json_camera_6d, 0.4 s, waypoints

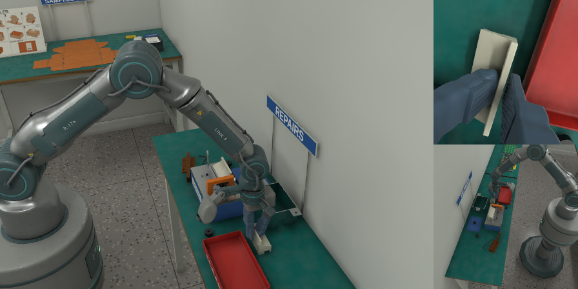R 103 258 1201, 3 85 53, -96 18 -22, 10. Base. Camera 898, -3 -85 -53
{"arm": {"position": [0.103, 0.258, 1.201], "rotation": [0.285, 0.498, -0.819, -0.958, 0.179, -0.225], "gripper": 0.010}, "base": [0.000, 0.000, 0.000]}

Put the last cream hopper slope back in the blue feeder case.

{"arm": {"position": [0.105, 0.257, 1.201], "rotation": [0.295, 0.498, -0.816, -0.955, 0.178, -0.237], "gripper": 0.010}, "base": [0.000, 0.000, 0.000]}
